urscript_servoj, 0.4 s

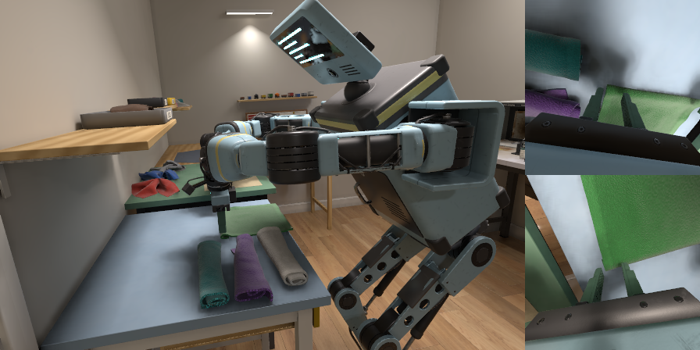R joints 122 52 -94 99 -86 79 -133, 538 -261 805, 0 15 -99, 1 99 15, 33. L joints 125 9 -99 80 96 -74 -110, 543 -33 804, 0 -14 -99, -1 -99 14, 33. Torso joints 311. Base. Camera 571 801 1162, -18 -95 -25, -98 20 -5
servoj([2.1254, 0.9094, -1.6336, 1.7310, -1.4992, 1.3811, -2.3251]) # right
rq_move(178) # right
servoj([2.1853, 0.1541, -1.7205, 1.3956, 1.6729, -1.2997, -1.9258]) # left
rq_move(179) # left
set_torso([0.311])
set_base([0.000, 0.000, 0.0000])

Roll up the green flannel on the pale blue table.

servoj([2.1172, 0.9067, -1.6865, 1.7369, -1.5275, 1.3352, -2.3167]) # right
servoj([2.1540, 0.1581, -1.7474, 1.4080, 1.6401, -1.2523, -1.9057]) # left
